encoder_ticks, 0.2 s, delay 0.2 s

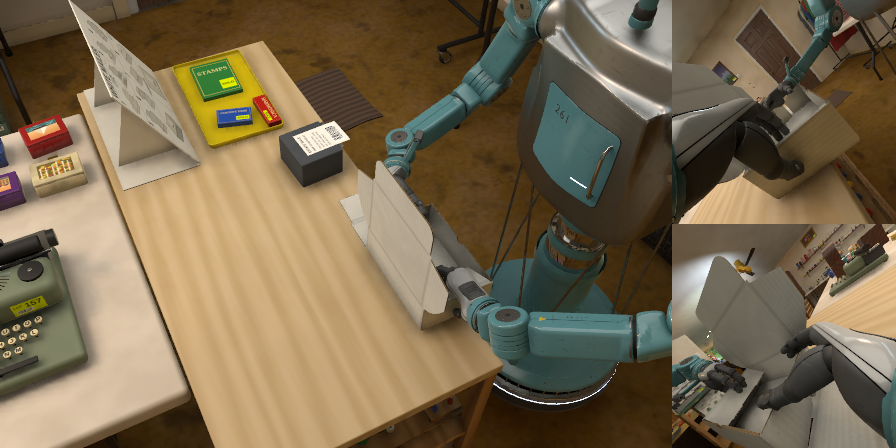R joints 3 22 -12 93 117 -39 -17, 451 -107 838, 3 100 -9, 100 -2 8, 74, tips 16 2 126, 21 91 126, 6 93 125. L joints 67 44 -85 84 -44 45 91, 463 98 814, -1 -41 -91, 2 91 -41, 46, tips 15 -16 125, 21 -77 125, 5 -77 125. Torso joints 277. Base. Camera 994 656 1899, -29 -58 -76, -89 45 -1
2083,2304,1909,3108,3384,1600,1860,74,16,2,126,21,91,126,6,93,125,2808,2549,1076,3008,1552,2555,3082,46,15,-16,125,21,-77,125,5,-77,125,277,0,0,2048

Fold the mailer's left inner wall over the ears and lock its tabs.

2085,2305,1906,3105,3382,1602,1867,75,15,2,126,21,92,126,4,94,126,3011,2502,864,3087,1362,2477,3375,46,15,-16,125,21,-77,125,4,-76,126,277,0,0,2048
